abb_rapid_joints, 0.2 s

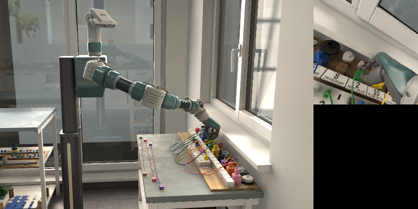R joints 70 34 -90 73 49 -45 62, 692 -117 889, 1 17 -99, 100 -6 0, 4, tips 16 33 125, 16 59 126, 7 45 63, -10 43 56, -22 42 51. Torso joints 766. Base. Camera 187 -1806 1434, 11 97 -20, 99 -11 1
MoveAbsJ [70.4,34.5,-89.8,73.4,49.5,-44.7,62.2], vmax, fine, tool0;
g_MoveTo 4.1;
Set_thumb [16.0,32.8,124.9];
Set_index [15.6,59.2,125.8];
Set_middle [6.7,44.6,63.2];
Set_ring [-10.4,42.8,56.0];
Set_little [-21.9,41.8,51.0];
Set_torso [765.5];
Set_base [0.0,0.0,0.0];

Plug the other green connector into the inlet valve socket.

MoveAbsJ [70.6,34.8,-89.8,73.8,50.7,-44.3,60.4], vmax, fine, tool0;
g_MoveTo 0.0;
Set_thumb [18.4,48.4,119.9];
Set_index [17.7,45.3,120.8];
Set_middle [6.6,44.7,63.2];
Set_ring [-10.6,43.1,55.9];
Set_little [-21.4,41.8,51.0];
